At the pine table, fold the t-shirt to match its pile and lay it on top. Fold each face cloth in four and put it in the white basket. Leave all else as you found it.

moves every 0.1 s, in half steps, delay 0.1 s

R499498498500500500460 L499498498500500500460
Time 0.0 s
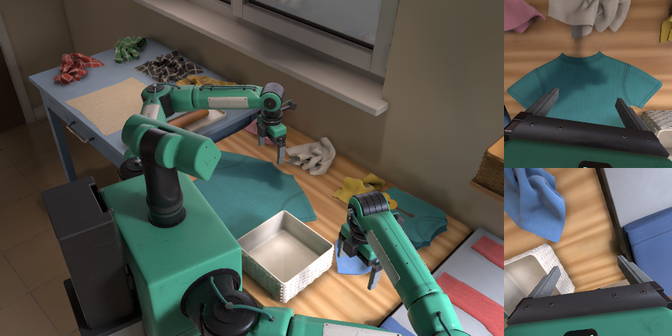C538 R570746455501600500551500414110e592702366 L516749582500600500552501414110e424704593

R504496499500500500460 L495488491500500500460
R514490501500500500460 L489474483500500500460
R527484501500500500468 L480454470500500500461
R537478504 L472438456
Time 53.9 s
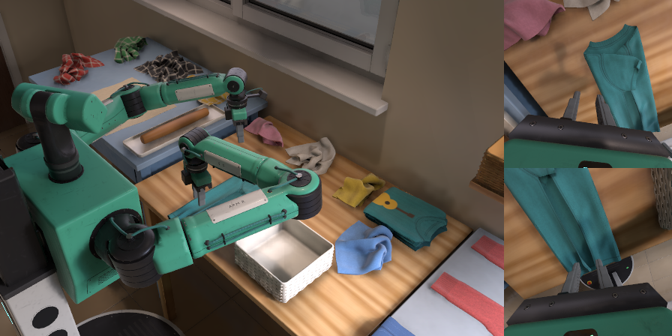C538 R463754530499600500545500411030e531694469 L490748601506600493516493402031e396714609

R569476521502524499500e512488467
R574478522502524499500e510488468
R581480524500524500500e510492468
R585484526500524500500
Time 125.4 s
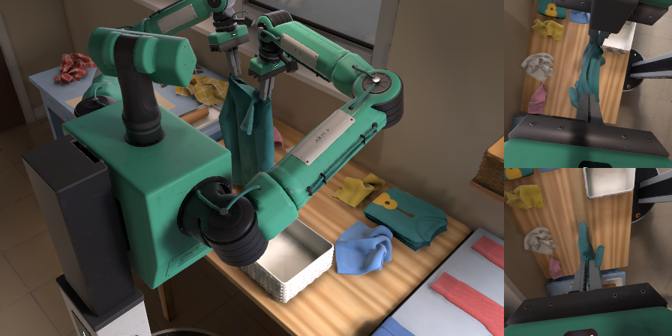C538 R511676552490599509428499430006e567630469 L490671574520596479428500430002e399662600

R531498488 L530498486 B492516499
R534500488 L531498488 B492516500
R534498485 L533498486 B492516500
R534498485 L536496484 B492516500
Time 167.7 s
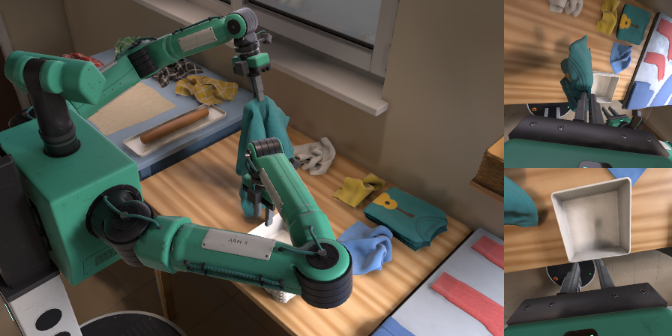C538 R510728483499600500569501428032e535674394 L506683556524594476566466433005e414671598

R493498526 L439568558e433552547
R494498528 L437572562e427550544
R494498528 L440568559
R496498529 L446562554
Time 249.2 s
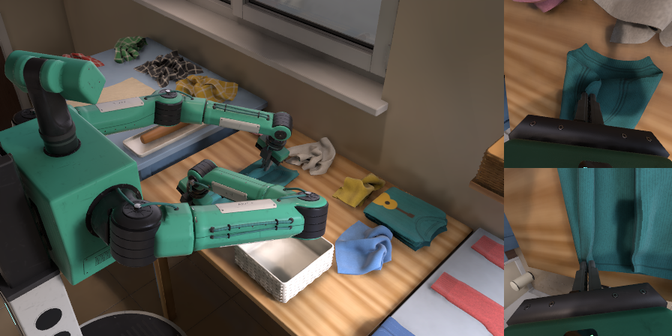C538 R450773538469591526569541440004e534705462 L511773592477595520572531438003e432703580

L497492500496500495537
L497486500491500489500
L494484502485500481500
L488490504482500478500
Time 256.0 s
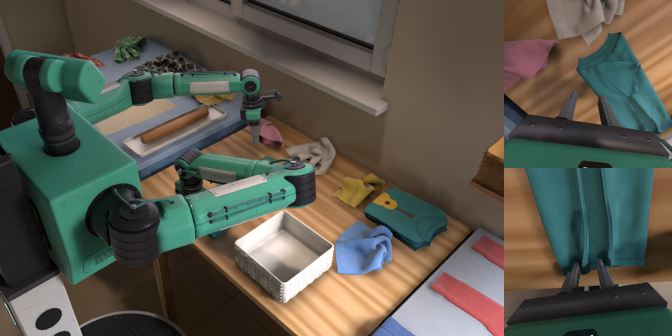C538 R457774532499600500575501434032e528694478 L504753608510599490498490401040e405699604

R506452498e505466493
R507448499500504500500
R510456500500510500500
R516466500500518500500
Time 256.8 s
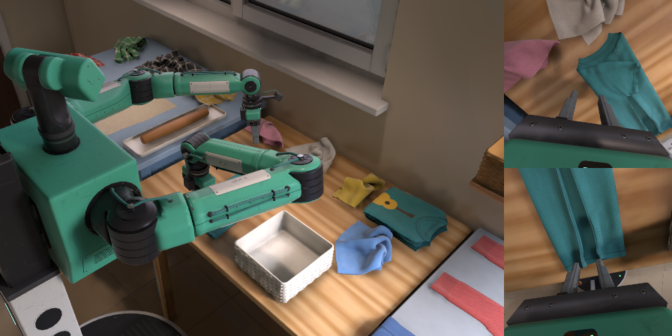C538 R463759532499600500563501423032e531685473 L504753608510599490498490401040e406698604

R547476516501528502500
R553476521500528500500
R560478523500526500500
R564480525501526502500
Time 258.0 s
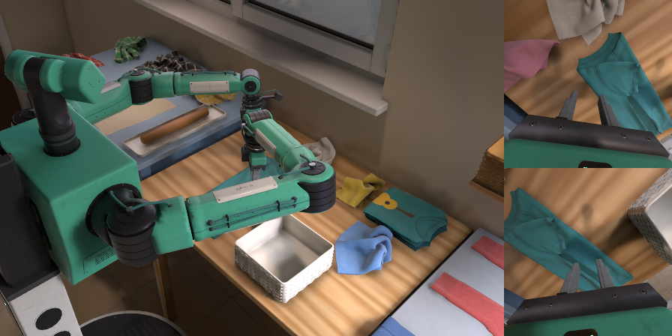C538 R507748550496600503510503401032e536681460 L504753608510599490498490401040e405698604

R560498523500516500500
R531498513
hold
hold
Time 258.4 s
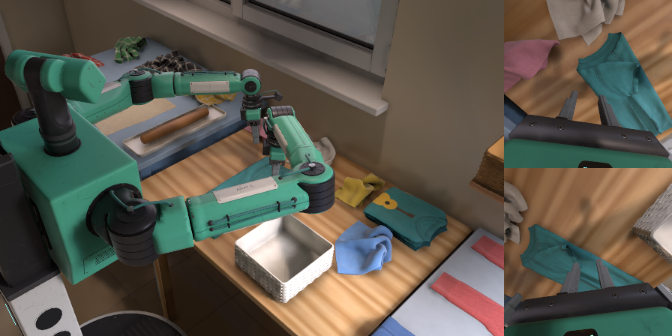C538 R521748555496600504498504400032e536682462 L504753608510599490498490401040e405698604

hold
R503506510500506500500 L502504499500506497492
R510516522500514500500 L506512501502514496500
R517526537498524501500 L508520501502522496500
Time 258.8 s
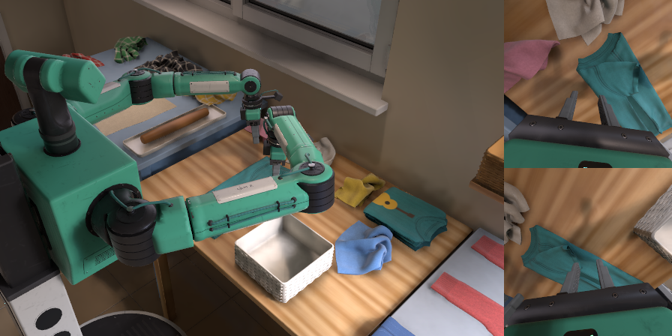C538 R521748556496600504496504400032e536682462 L504754608510599490496490401040e405698604

R523530548500530503500 L511526501502528493500
R526534551500532503500 L513528500501532492500
R527534553500532500500 L511528501502532493500
R524536552500532500500 L511526501504532492500
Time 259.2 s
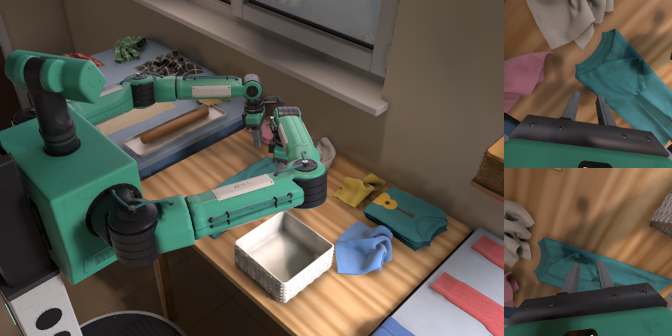C538 R526755565495600504477503403032e532687471 L506759609512599489477492403032e407701603

R526534554501534502500 L511528501504532492500
R527534553500534503500 L511528501502532493500e519512485
R527534553500532503500 L514528501501532492500e520510484
R527534553501532502500 L514526501502532490500
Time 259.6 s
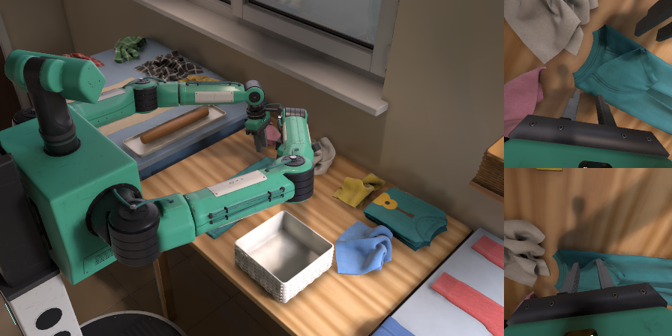C538 R532763577494600505454501411032e526692482 L509765610514598487455495411032e409704601

R526532551500532500500 L511526501504530492500
R520526540500526500500 L508522501503524495500
R514518530500518500500 L507516499502518496500
R509508514502510499500 L502506499500510497500
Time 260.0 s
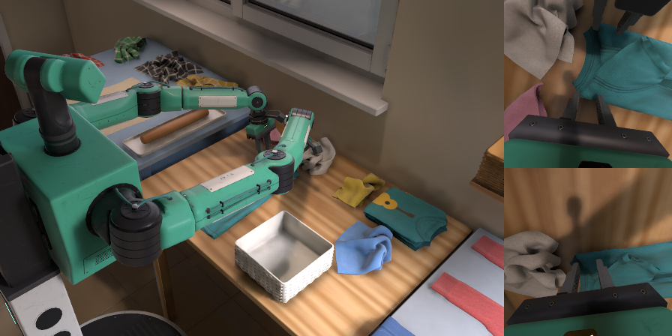C538 R537770587493600505436500423032e514698496 L512771610516598485437499423032e412707598

hold
hold
hold
hold
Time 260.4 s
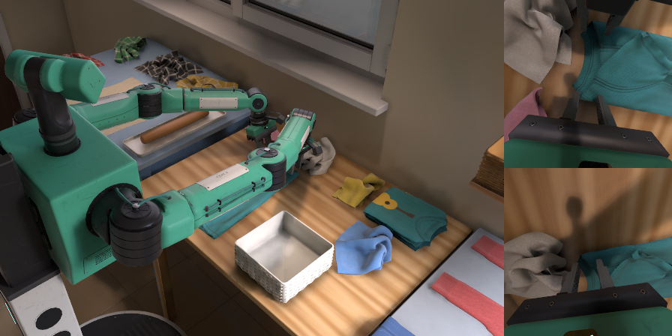C538 R539771589494600506433500426032e511700499 L512772610517597484433500426032e413708598

hold
hold
R498496494
hold
hold
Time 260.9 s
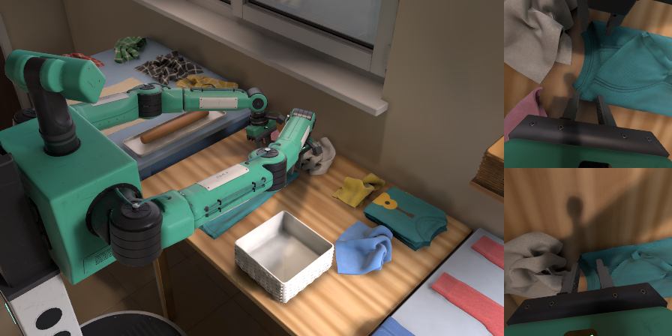C538 R539771589494600506433500426032e511700499 L512772610517597485433500426032e412708598

hold
R497510493498500501500 L499510498
R495522491 L499520498498500501500
R497528493497500503500 L497528497497500503500
R498524494 L497526497
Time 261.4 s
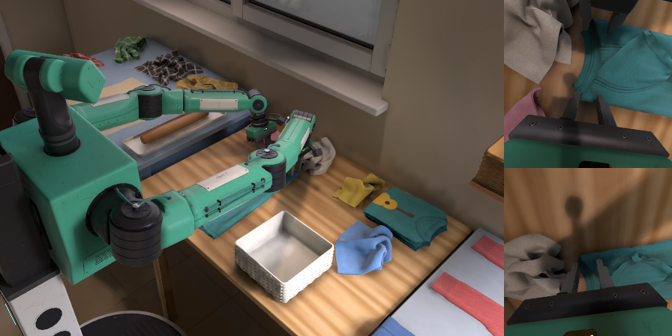C538 R538773589493600505433499426032e510701499 L512775610516597484433499426032e413709597

R495514494498500501500 L496516498498500501500
hold
hold
hold
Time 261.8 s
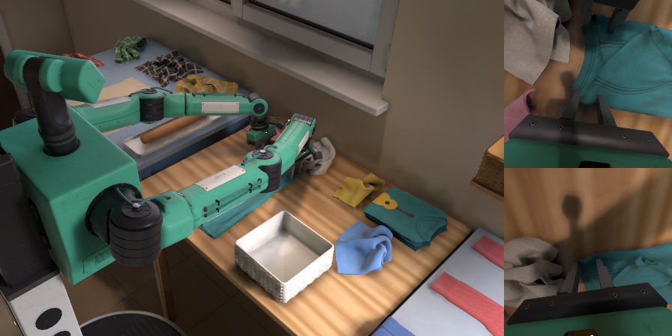C538 R538776588492600504433498426032e508703501 L512778610515597483433497426032e414711595

L499502498
L499504498
L499504498
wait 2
R498504494500500500490 L499504498500500500490
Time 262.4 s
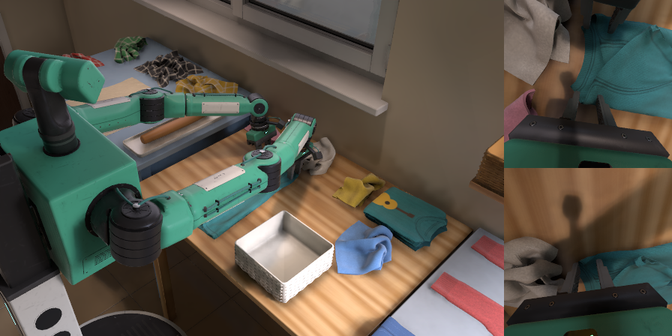C538 R538776588492600504433497426032e508703501 L512778610515597482433497426032e415711595

R498504494500500500490 L499504498502500499490
R499506496500500500490 L499504498503500500490
R499506498502500499490 L499504498501500502490
R497504497502500499490 L499504498500500500493
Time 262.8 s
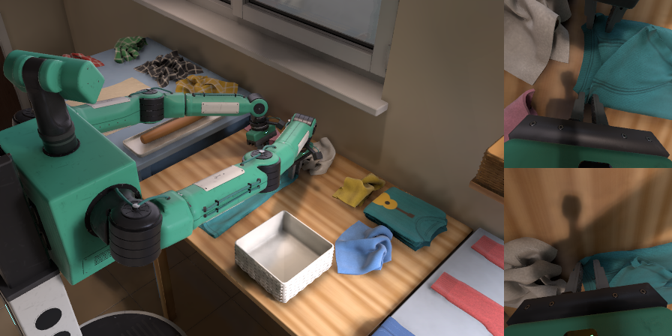C538 R538776588491600504433497426014e507703502 L512778610515597483433497426013e415711595

R499506496502500499494 L500504500500500500494
R500506497500500500494 L499504498502500499495
R500506497
hold
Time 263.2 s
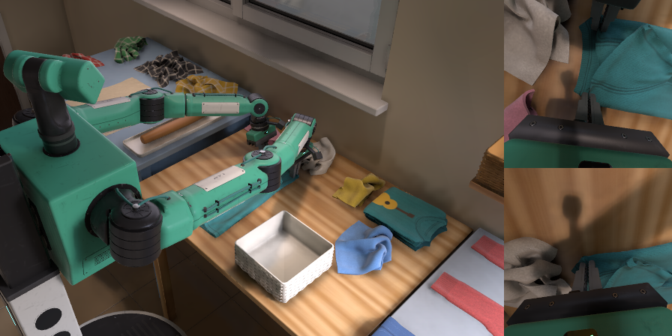C538 R538776588491600504433497426005e508703501 L512778610515597483433498426003e415711595

hold
hold
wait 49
R496498495502500499500 L497494497
R494488492503500497500 L494484492
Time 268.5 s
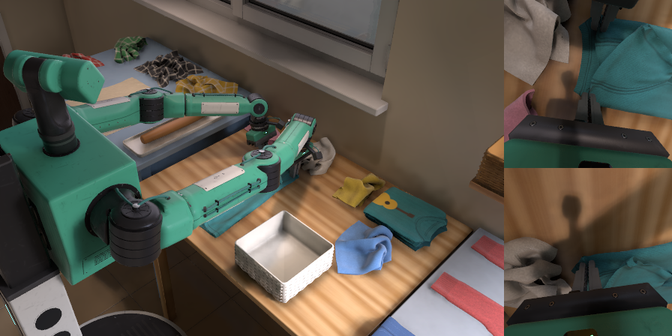C538 R538776588492600504433497426005e507703502 L512778610515597483433498426003e414711595

R491474486505500496500 L488470489503500497500
R486462480 L483458483505500496500
R481456477503500497500 L481454480e474480521
R478458476503500497495 L478458476502500499500
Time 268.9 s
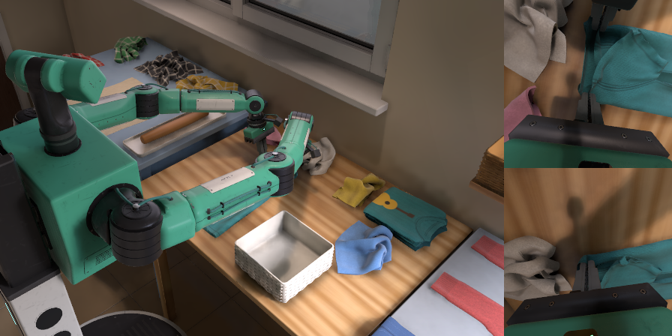C538 R536771586494600506433500426003e515699494 L510772608517597485433501426003e409709599

R479462474 L478462476502500499500
R477464472503500500500 L477464475
R473466470 L473466470502500499500
R473468470502500499500e520472474 L472468469
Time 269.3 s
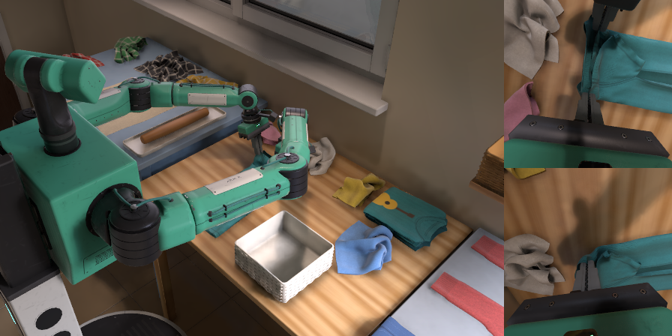C538 R532763580495600508433503426003e523693486 L506764603518597486433502426003e403705604

R476474473e515478480 L476474473502500499500
R484480480 L482482481e488496507
R490492488500500500500 L490494490
L499492496
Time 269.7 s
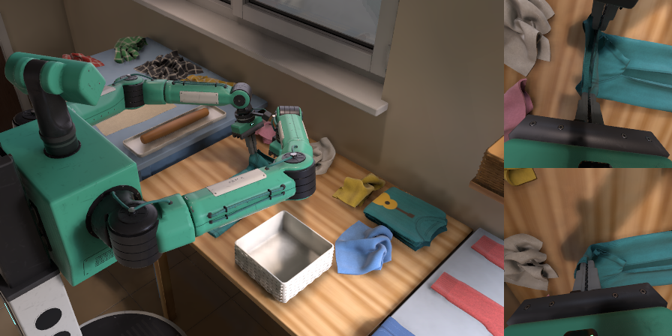C538 R528758576496600508433504426003e527688480 L501760598519597487433503426003e398704607

hold
hold
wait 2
R500498500
hold
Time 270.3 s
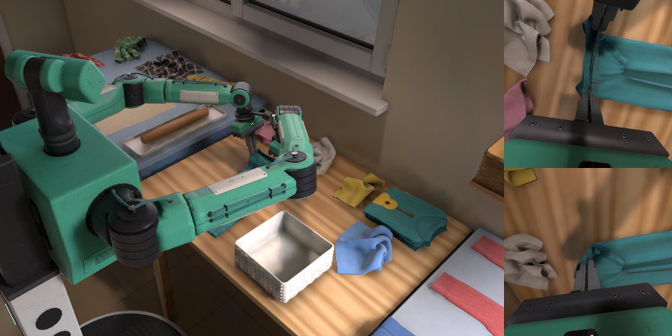C538 R527758576496600509433504426003e528687479 L501760598519597487433503426003e398703608

hold
hold
R494490492 L492490491502500499500
R487480484502500499500 L485480484
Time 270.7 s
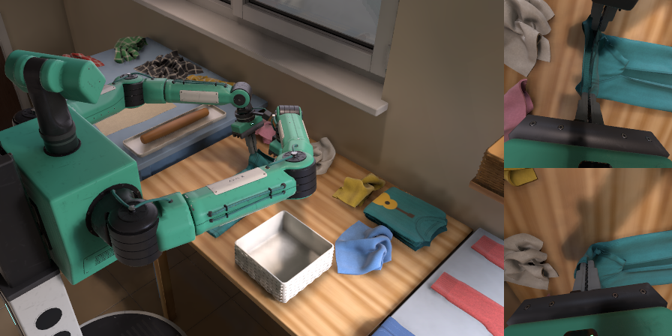C538 R527758576496600509433504426003e528688479 L501760598519597487433503426003e398703608

R479468474503500497500 L478468476503500497500
R472460469 L472462471
R469458466503500497500 L469460466503500497500
R468460464 L468462464503500497500
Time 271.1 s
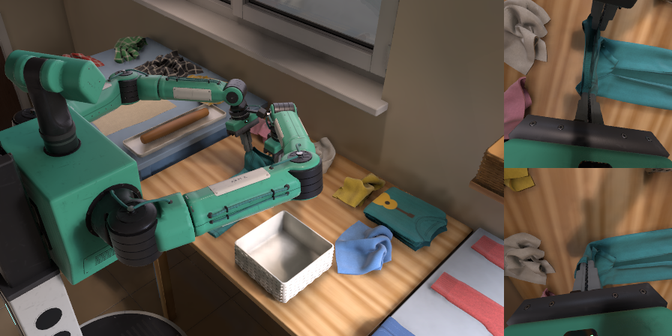C538 R523752571498599510433506426003e531684474 L497753593521597489433506426003e393701610

R468462464503500497500 L467462462503500497500
R470460463505500496500 L465462464505500496500
R467460462506500495500 L465462464506500495500e478478510
R466460461506500495500 L464462462506500495500
